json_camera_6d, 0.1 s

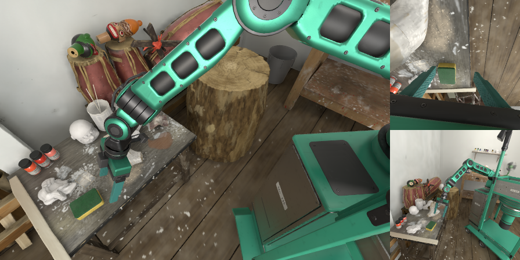R -290 185 655, -38 74 55, 54 66 -52, 97. Camera 733, 0 -61 -79
{"arm": {"position": [-0.290, 0.185, 0.655], "rotation": [0.750, -0.104, 0.653, 0.541, 0.664, -0.516], "gripper": 0.097}}

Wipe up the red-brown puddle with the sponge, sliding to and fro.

{"arm": {"position": [-0.338, 0.197, 0.653], "rotation": [0.734, -0.100, 0.672, 0.556, 0.657, -0.509], "gripper": 0.097}}
